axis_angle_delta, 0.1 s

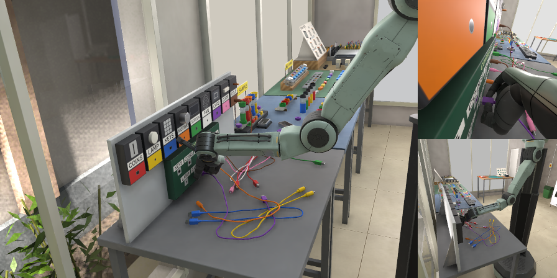R 505 -502 896, 29 -38 -88, -76 -65 2, 2, tips 20 40 127, 24 69 132, 8 53 80, -14 50 71. Base. Camera 831 767 1550, -26 -89 -36, -95 31 -8

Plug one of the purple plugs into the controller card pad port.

position: 0.6 -0.4 0.1; rotation: -0.90 -0.11 0.43 0.1; gripper: 0.0; thumb: 0.4 2.5 -1.4; index: 0.5 -2.4 -1.6; middle: 0.0 0.0 -0.2; ring: 0.0 0.1 -0.2
base: 0.0 0.0 0.0
